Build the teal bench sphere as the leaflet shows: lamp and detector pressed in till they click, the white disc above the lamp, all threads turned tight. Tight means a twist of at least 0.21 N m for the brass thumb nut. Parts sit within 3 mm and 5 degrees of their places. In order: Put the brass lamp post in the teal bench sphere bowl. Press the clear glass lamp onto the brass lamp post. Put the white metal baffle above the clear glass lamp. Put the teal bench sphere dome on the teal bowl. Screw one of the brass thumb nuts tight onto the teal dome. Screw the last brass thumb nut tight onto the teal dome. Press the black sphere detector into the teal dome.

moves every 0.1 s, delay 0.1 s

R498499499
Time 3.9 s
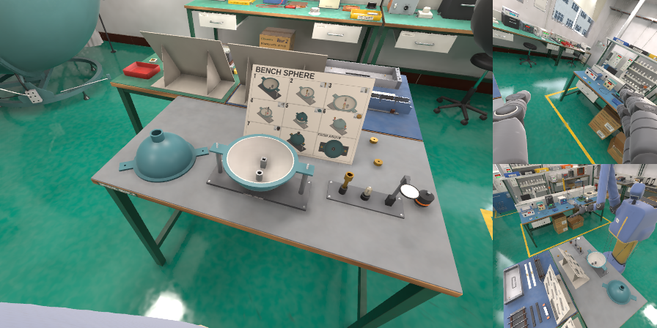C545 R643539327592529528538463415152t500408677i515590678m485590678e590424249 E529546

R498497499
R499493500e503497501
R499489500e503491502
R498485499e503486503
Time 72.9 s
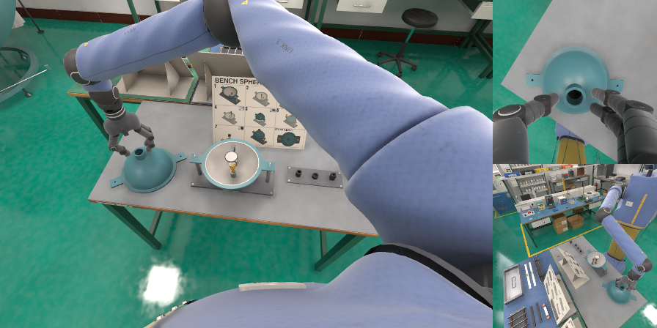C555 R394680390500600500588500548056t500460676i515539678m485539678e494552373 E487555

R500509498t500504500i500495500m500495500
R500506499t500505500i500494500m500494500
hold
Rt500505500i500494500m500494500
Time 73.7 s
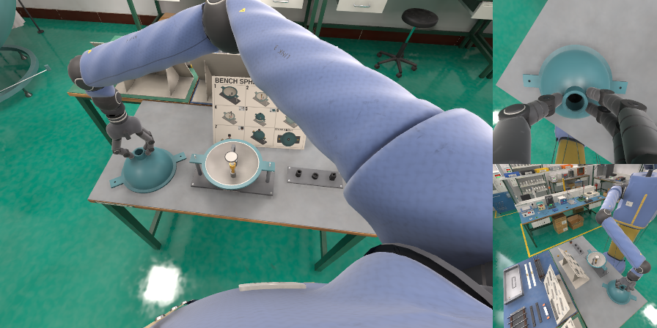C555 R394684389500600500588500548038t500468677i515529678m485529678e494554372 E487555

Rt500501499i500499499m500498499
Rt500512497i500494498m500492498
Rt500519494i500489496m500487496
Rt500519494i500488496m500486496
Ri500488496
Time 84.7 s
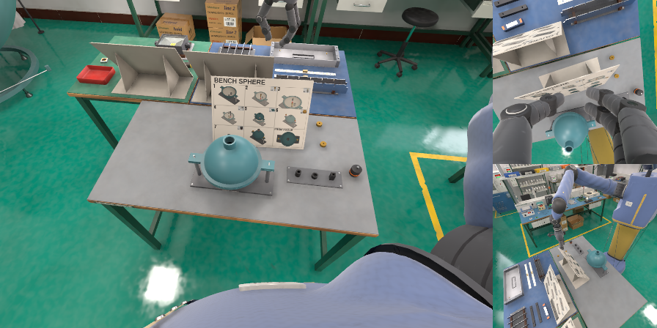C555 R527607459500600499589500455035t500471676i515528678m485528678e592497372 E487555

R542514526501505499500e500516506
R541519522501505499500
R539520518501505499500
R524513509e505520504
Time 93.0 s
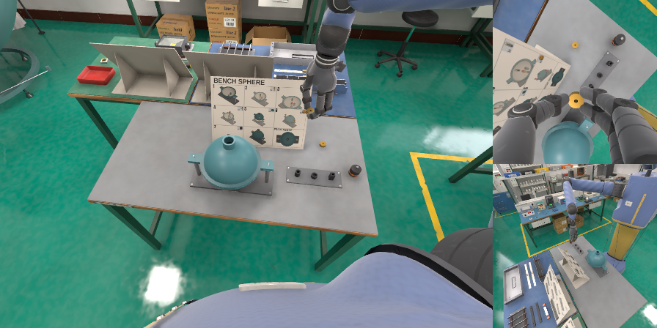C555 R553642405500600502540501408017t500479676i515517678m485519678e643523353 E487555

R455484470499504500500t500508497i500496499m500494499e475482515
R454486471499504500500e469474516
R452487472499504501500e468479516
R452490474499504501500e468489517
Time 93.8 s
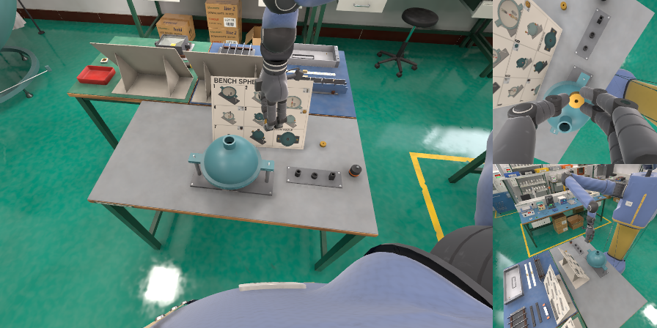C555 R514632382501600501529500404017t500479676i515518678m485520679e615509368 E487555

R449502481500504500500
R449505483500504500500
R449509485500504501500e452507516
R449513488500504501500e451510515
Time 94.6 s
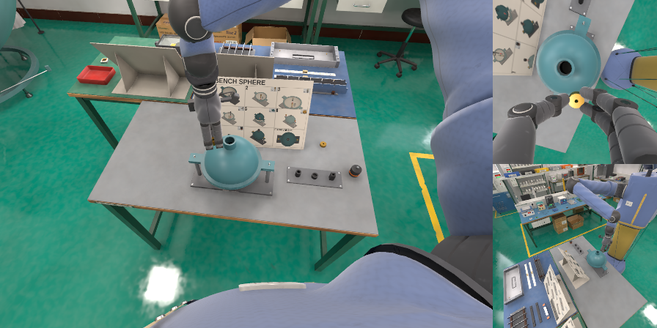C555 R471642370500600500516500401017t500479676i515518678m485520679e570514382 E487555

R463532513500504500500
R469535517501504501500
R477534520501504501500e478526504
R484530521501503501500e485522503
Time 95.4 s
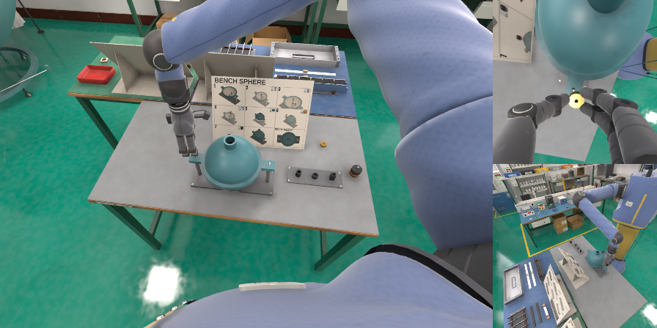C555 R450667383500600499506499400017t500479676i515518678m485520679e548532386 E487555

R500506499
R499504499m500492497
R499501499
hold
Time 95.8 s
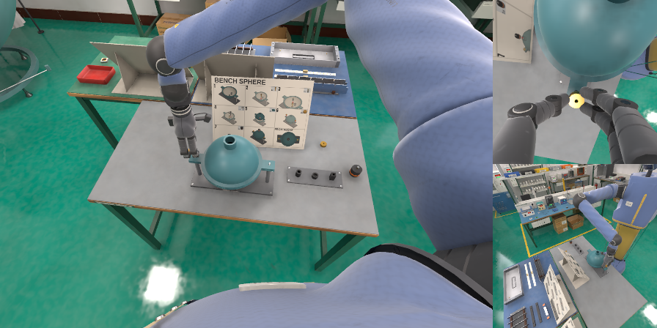C555 R450670384500600500506500400017t500479676i515518678m485520679e548535386 E487555

hold
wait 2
R499500499
hold
hold
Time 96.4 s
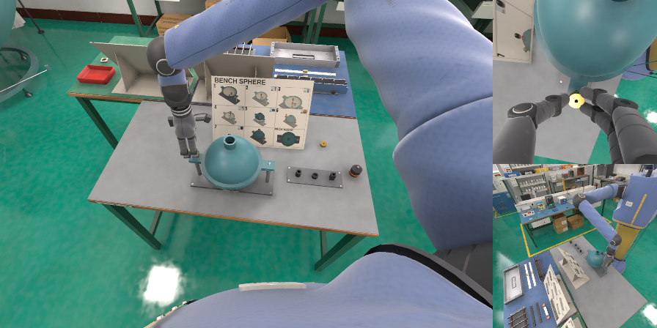C555 R450671384500600500506500400017t500479676i515518678m485519678e548535386 E487555

hold
R500501499
R500504499
R500505499499500500500
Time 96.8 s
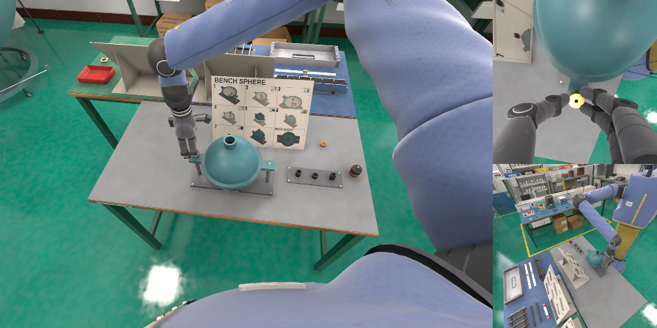C555 R450672384500600500506500400017t500479676i515518678m485519678e548536386 E487555

R500505499
R500506499
R499506498
R499505498
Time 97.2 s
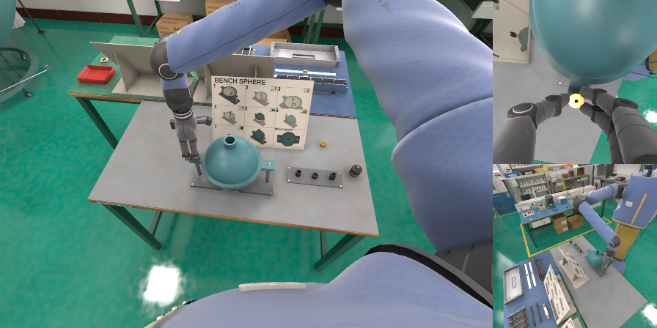C555 R450675384500600499506499400017t500479676i515518678m485519678e548538386 E487555

R499504498
R500503499
R499501500
hold
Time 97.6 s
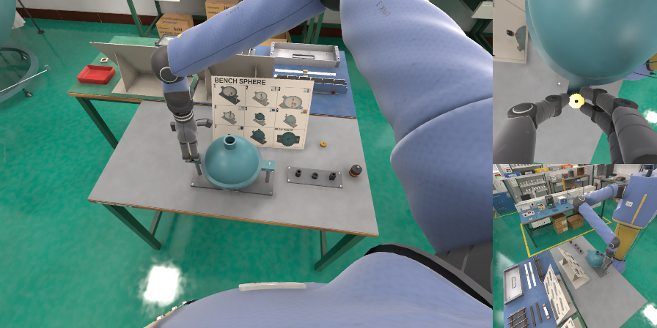C555 R450677384500600499506499400016t500480676i515518678m485520678e547540387 E487555

hold
hold
R500500499500508500500
R500500499500516500500
R500499500501519500500
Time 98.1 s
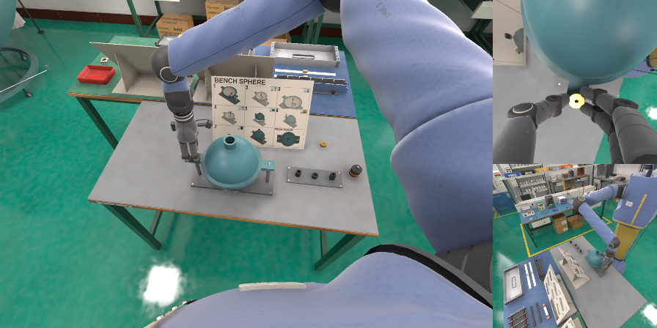C555 R450677384500600498499498400016t500480676i515518678m485520678e548540387 E487555

R500500500501519500500t500504499i500496499m500494498e505507501
R500500499500519500500t500501500i500498500m500498500
R500500499500517500500t500499500i500501500m500501500
R500500500500511500500t500498500i500502500m500502500
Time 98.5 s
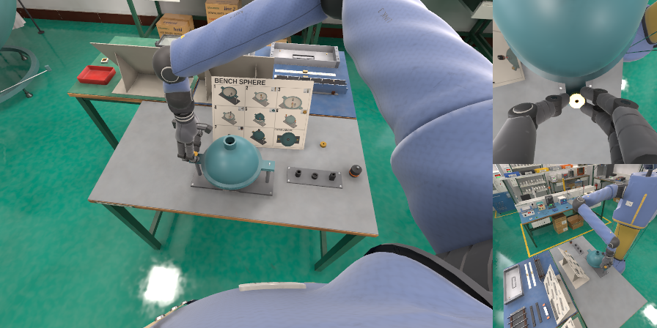C555 R450677384499600499471499404017t500480676i515519678m485521679e549544387 E487555

Rt500496500i500503500m500503500
R498499499501501499500t500495500i500504500m500503500
R499499496502500499500t500492500i500511500m500508499
R504499483t500493500i500511499m500507499
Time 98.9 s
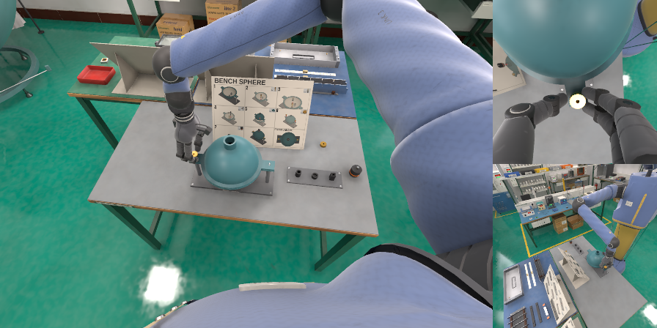C555 R450677384500600499465499406026t500475676i515522678m485525679e550545387 E487555

R509499470i500508499m500504499
R503499466i500502500m500501500
R493499470t500501500
R480499483i500498501e479501499
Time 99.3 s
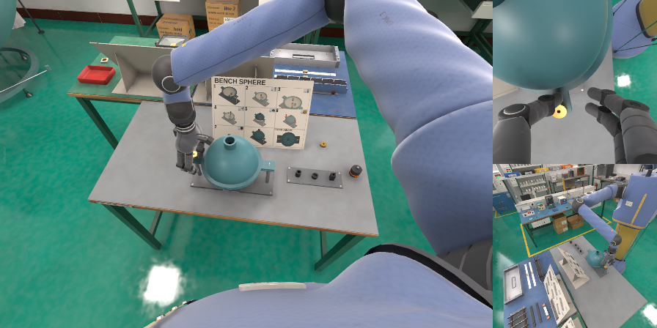C555 R452677373500600501465500406041t500467677i515531678m485530678e551546387 E487555

R472500498t500502500e473500498
R472499512i500499500e477499498
R480500522t500495502e487501499
R495499529t500493502
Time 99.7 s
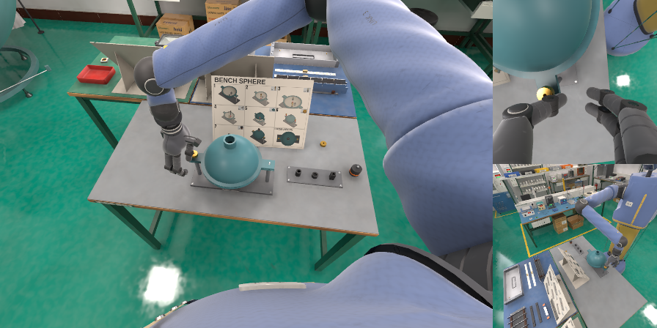C555 R443677373500600501465500406032t500475675i515530678m485530678e541545387 E487555

R509500528t500491502
R521498516t500491502
R527498500t500496501
R523498486t500501500
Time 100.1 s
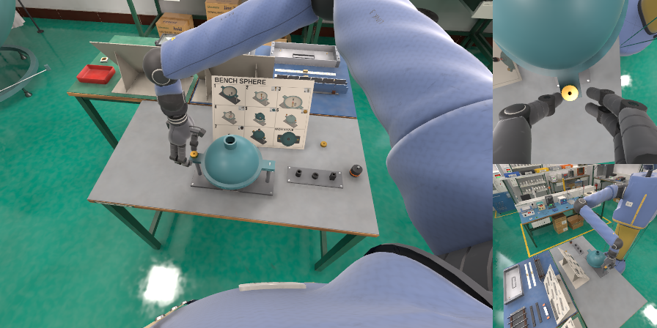C555 R448677381500600500465500406041t500466677i515530678m485530678e545544386 E487555

R514499478t500503499
R502499473e500502500
R491500474e489502501
R480499484t500503499e480502499
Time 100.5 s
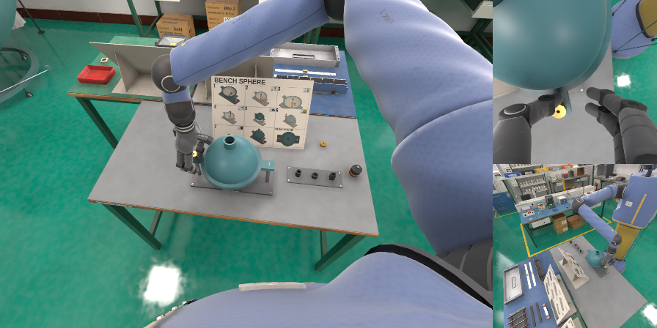C555 R452677372500600501465500406040t500467677i515530678m485530678e550545387 E487555

R472499498
R473498512
R481499522
R495500528t500493502
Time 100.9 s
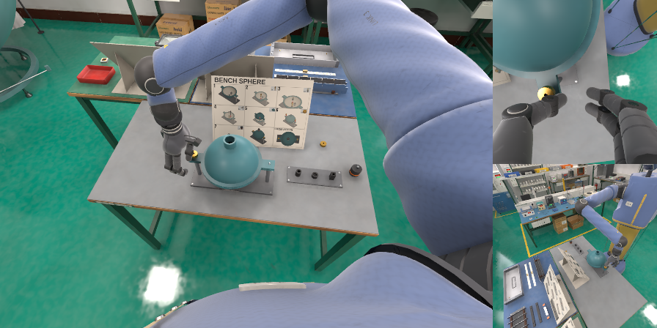C555 R443676373500600500465500406032t500475675i515530678m485530678e542545387 E487555

R507500528t500491502
R521499517t500490503
R527498501t500494502e525496502
R523498487t500500501
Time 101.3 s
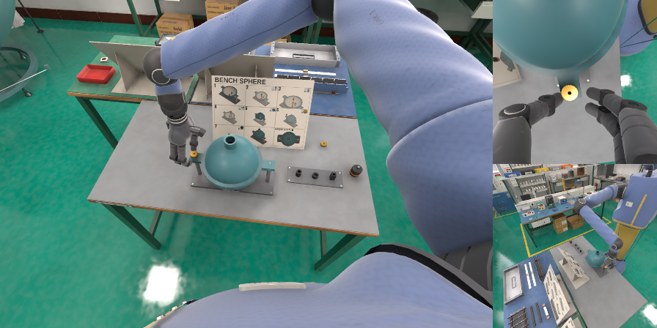C555 R448677381500600500465500406040t500467677i515530678m485530678e545545386 E487555

R514499478t500502499
R502501472t500503499
R491499473
R480499484t500503499
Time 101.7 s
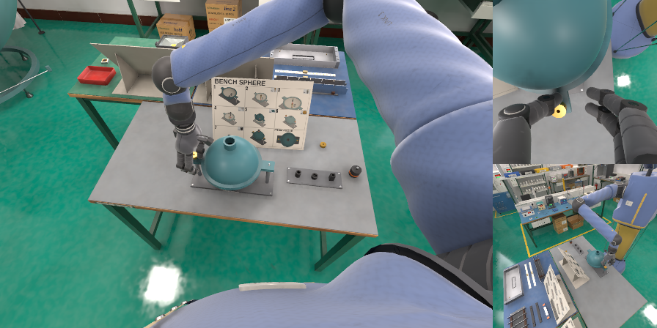C555 R452678373500600501465500406041t500466677i515530678m485530678e550546387 E487555

R472499497t500504499
R473498512
R481500522t500496501e486498499
R495500528t500494502
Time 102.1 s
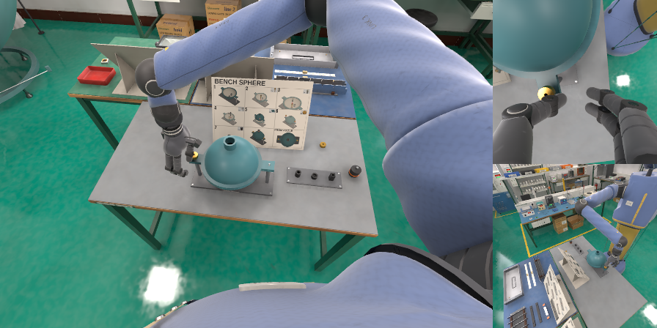C555 R443678373500600500465500406032t500475675i515530678m485530678e542547387 E487555

R507499528t500492502
R521499516t500491502
R527499503t500493501
R517498497t500499500
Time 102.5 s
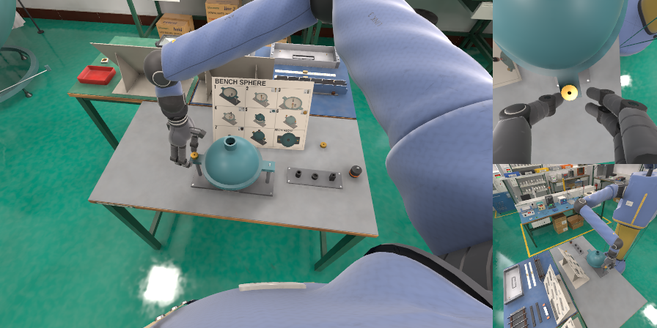C555 R448678381500600500465500406040t500468677i515530678m485530678e545545386 E487555

R504498497t500502500
hold
hold
hold
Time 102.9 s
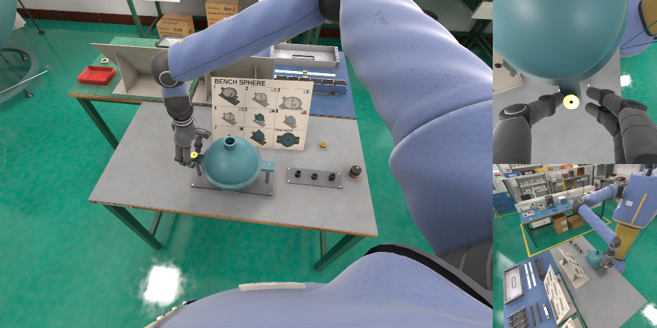C555 R450678381500600500465500406039t500468677i515530678m485530678e549545387 E487555

hold
R501499499
R501499499
hold
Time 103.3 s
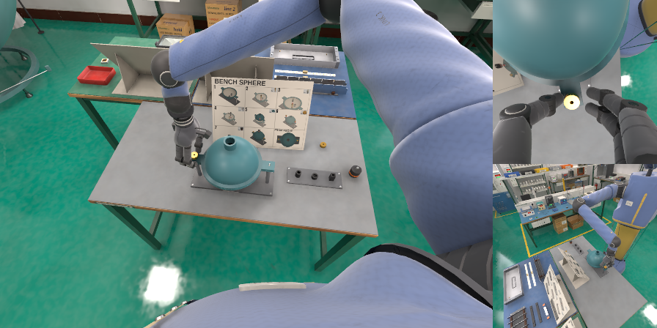C555 R451678381500600500465500406039t500469677i515530678m485530678e549545387 E487555

hold
hold
R505499489
R509499479
R504499472
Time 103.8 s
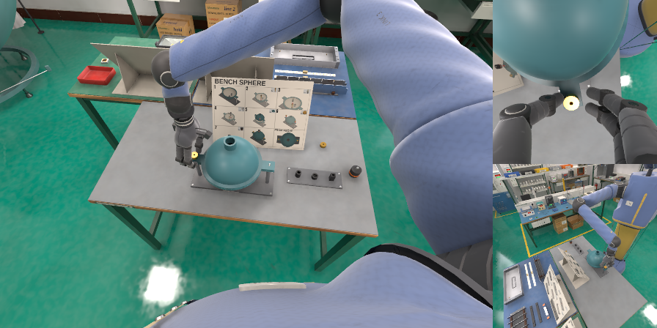C555 R452678380500600500465500406039t500468677i515530678m485530678e550546387 E487555

R493499472
R480499483t500502499
R472499498
R473499513
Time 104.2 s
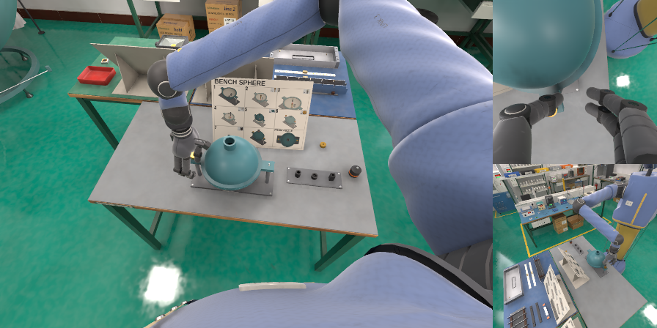C555 R450678370500600500465500406037t500470676i515530678m485530678e547547387 E487555

R481500523e486496499
R496500528t500493502
R509499528t500491503
R521498516t500491503
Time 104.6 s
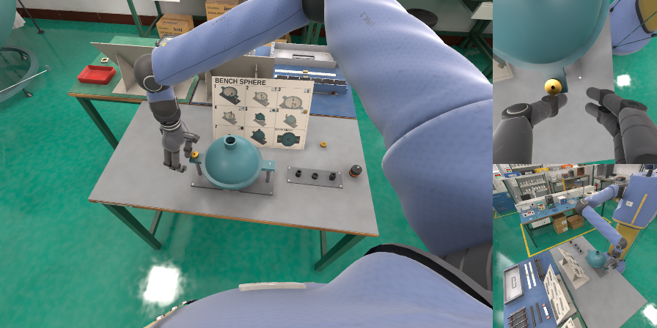C555 R442678377500600500465500406032t500475675i515530678m485530678e541545387 E487555

R528498501t500494502
R523498487t500499500
R514499479t500502499
R502499473t500503499
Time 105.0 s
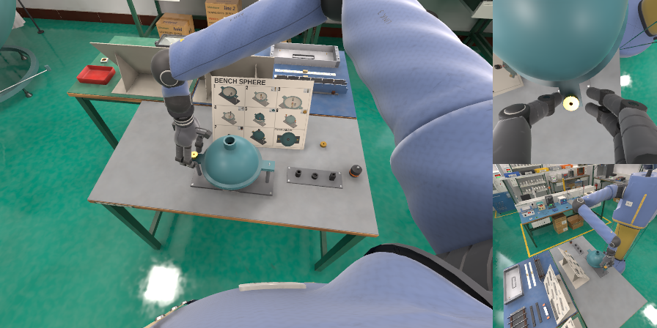C555 R451677379499600500465500406041t500466678i515530678m485530678e550545387 E487555

R492499473e489502501
R480499484e479500499
R473499499t500502500
R474499513
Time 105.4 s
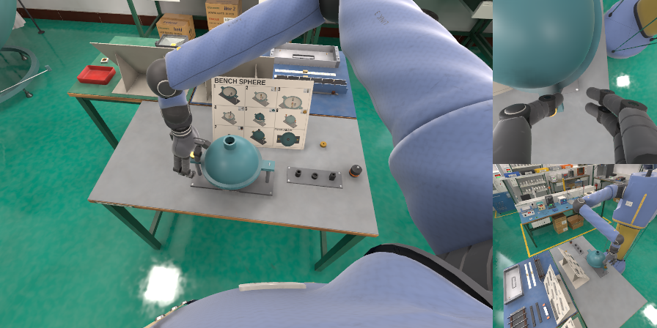C555 R450677370500600501465500406037t500470676i515530678m485530678e546545387 E487555

R482500522t500495501
R495500528t500492502
R508499528t500490502
R521499516t500489502
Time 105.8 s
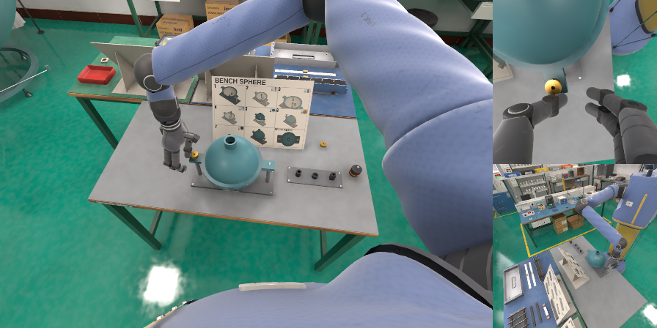C555 R442677378500600500465500406032t500475675i515530678m485530678e541545387 E487555

R528499501t500493501
R524498487t500501500e521497501
R515498478
R501499473
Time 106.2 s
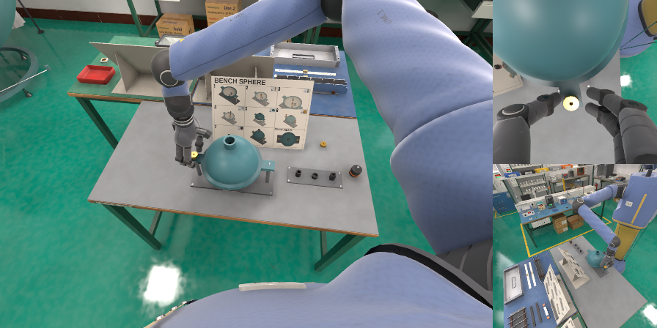C555 R452678379499600500465500406042t500465677i515530678m485530678e550544387 E487555

R491500473t500502500
R480499484
R473499498
R474499512t500499500
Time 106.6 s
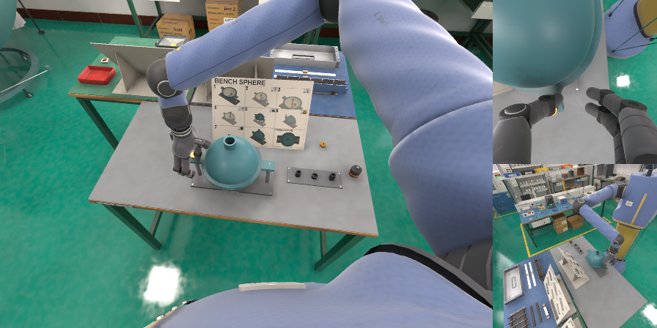C555 R450678370500600501465500406037t500470676i515530678m485530678e547546387 E487555

R481500522
R495500529t500493501e499497500
R508500528t500491502
R521499516t500491502
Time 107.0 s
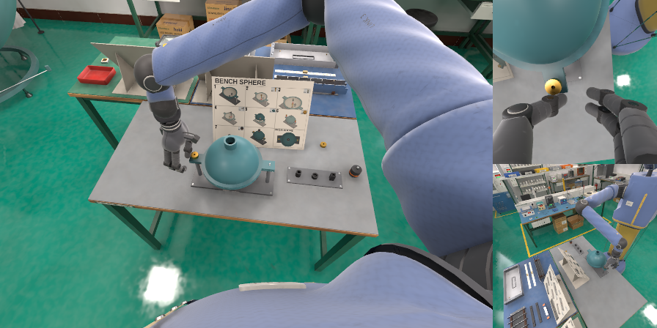C555 R442678378500600500465500406033t500475675i515530678m485530678e541545387 E487555

R528498501t500495501
R524498487t500501500
R515499478
R501499473
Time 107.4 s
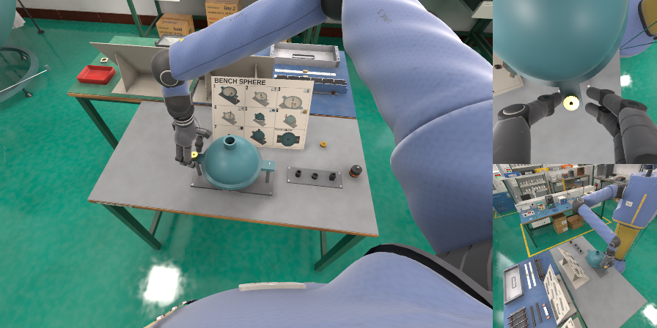C555 R452677379499600500465500406041t500466677i515530678m485530678e550544387 E487555

R491499473
R480499484t500502500e480502499
R473499498e474502498
R474499512e480501499
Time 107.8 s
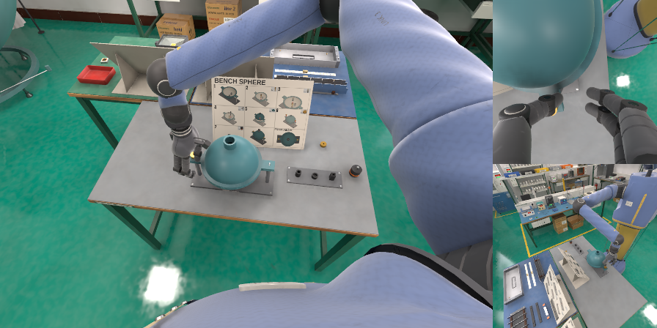C555 R450677370500600501465500406037t500470676i515530678m485530678e546545387 E487555

R481499522t500495501
R495499529
R508501528t500491502
R521499516t500491502
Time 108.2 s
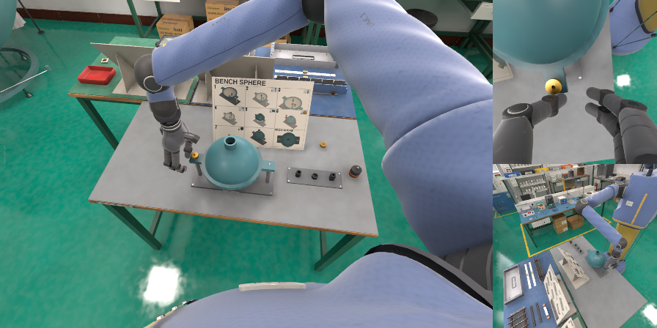C555 R442678378500600500465500406033t500474675i515530678m485530678e541546387 E487555

R527498502t500494501
R518498497t500501500
hold
hold
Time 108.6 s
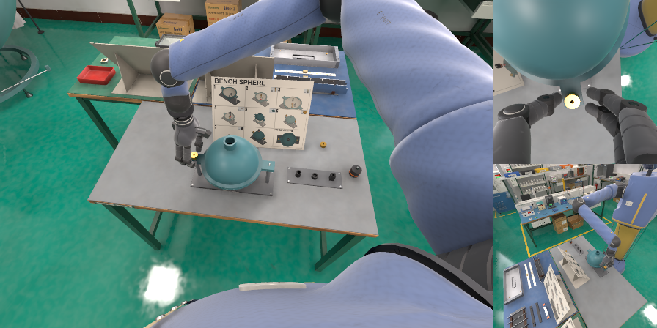C555 R451678381499600500465500406041t500466677i515530678m485530678e549545387 E487555

hold
hold
hold
R506499488
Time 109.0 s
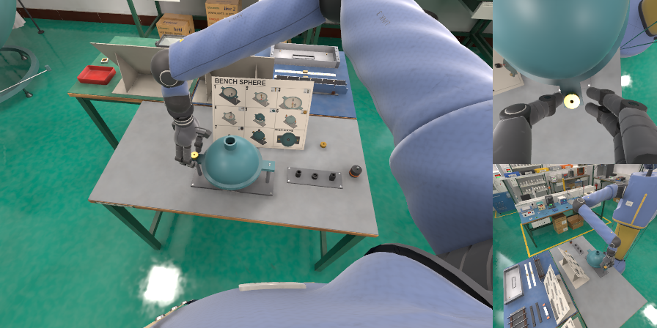C555 R451678381500600500465500406039t500468677i515530678m485530678e550545387 E487555

R510499478e507499500
R504499472
R492498473
R480498484
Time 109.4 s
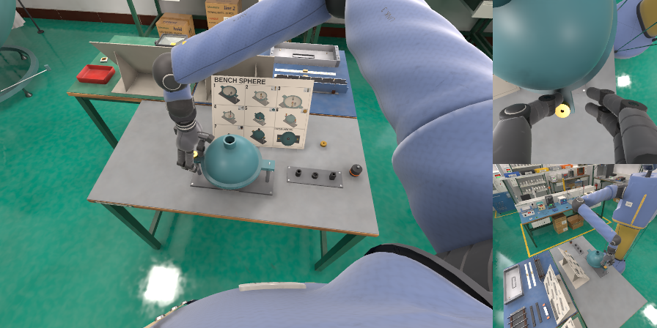C555 R453676374500600501465500406040t500468677i515530678m485530678e550543387 E487555

R473500498t500502499
R473499512
R481500522t500496501
R495500528t500494502
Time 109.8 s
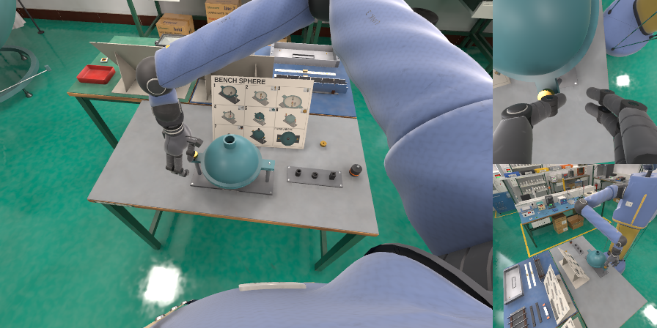C555 R444676372500600500465500406033t500474675i515530678m485530678e542545387 E487555

R509499528t500492502e510496501
R522499517t500491502
R528498501t500494501
R523499486t500500501
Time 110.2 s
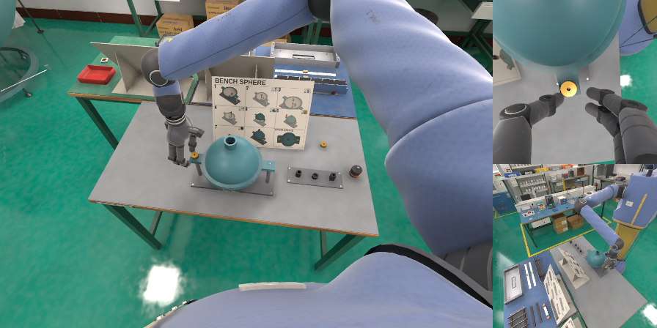C555 R447678382500600500465500406039t500468677i515530678m485530678e545544386 E487555

R514498478t500502500
R502500473
R491500474t500502499
R480499484
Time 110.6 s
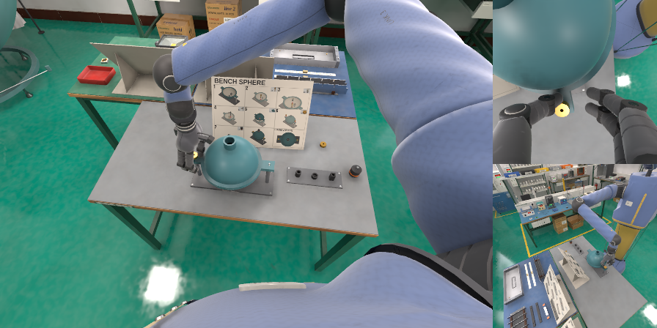C555 R453678374499600501465500406040t500467677i515530678m485530678e550545387 E487555

R473499498e474501498
R474499512
R481499522
R495499528t500493502
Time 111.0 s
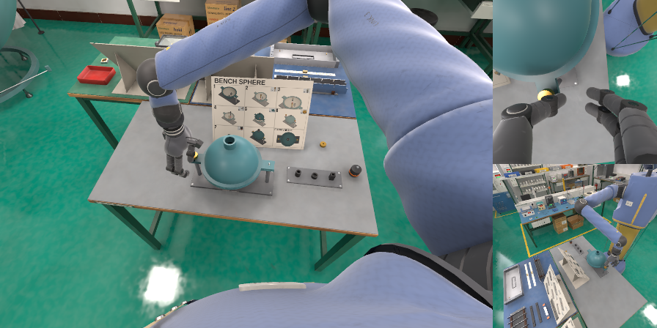C555 R444677372500600500465500406032t500475675i515530678m485530678e541545387 E487555

R508499528t500491503
R521499516t500490503
R529499502500499500500t500493502
R528498491501492500500t500500499e523494501
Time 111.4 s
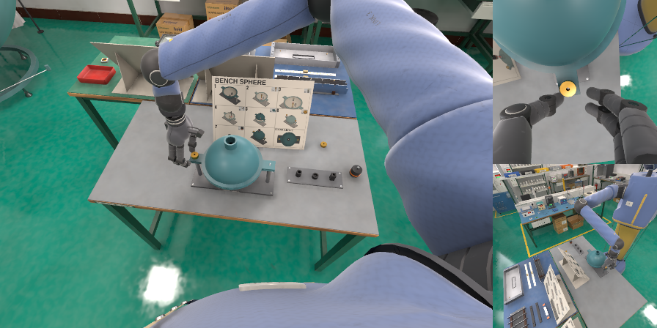C555 R446678381500600500465500406040t500468677i515530678m485530678e546545386 E487555

R521498489501485500500t500506499i500497500m500496500
R500500501500481500500t500506499i500498500m500498500
R483502516500482499500t500503500i500497500m500497500
R484501515500489499500t500502500
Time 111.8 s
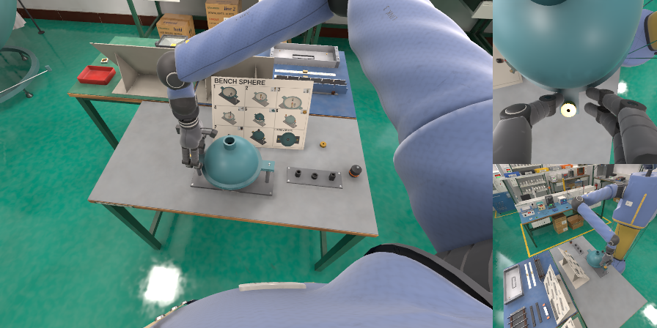C555 R453678380499600501484501401035t500470677i515528678m485528678e551542387 E487555

R493500505t500505499i500496499m500496499
Rt500502500i500499500m500499500
R501498498500500500500
hold
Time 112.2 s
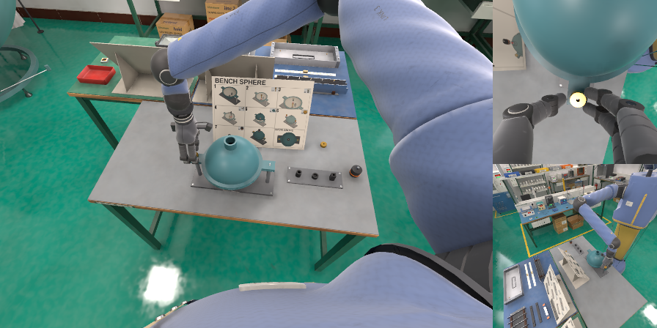C555 R450678384500600500493500400029t500474676i515525678m485525678e548542387 E487555

Rt500499500
hold
hold
R499499499
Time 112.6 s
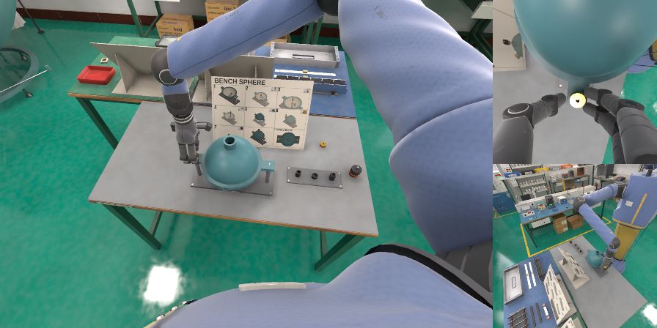C555 R450678384500600500494500400030t500473677i515526678m485526678e547542387 E487555

R499499498
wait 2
R499499499
hold
R499499499500501500500t500505500i500495500m500496500
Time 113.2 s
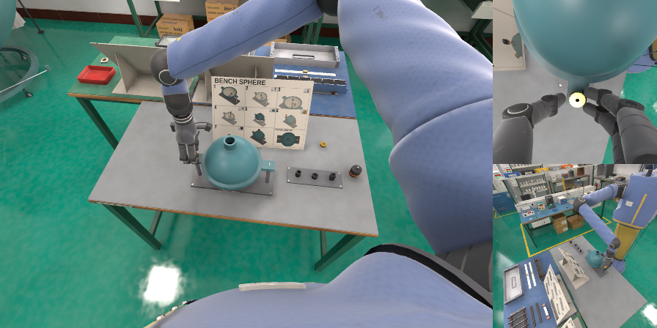C555 R450678384500600500493500400031t500472677i515526678m485526678e547542387 E487555

R499499499500503500500
R499499499500503500500t500505500i500495500m500495500
Rt500505500i500500499m500495500
Rt500505500i500501500m500495500
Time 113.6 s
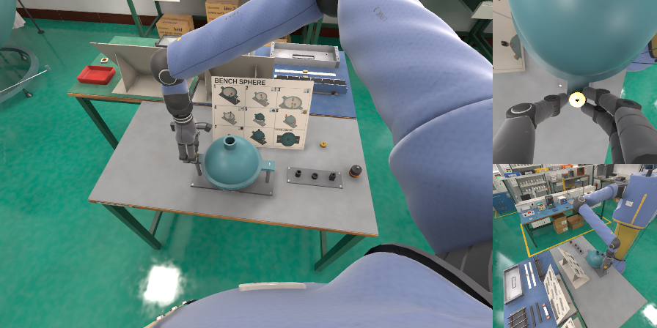C555 R450678384500600500490500400022t500478676i515523678m485522678e547543387 E487555

Rt500505500m500495500
Rt500503499i500497499m500497499
Rt500511495i500489496m500491496
R500499498500505500500t500519491i500482494m500484494
R500499499500513500500t500522489i500481493m500482492
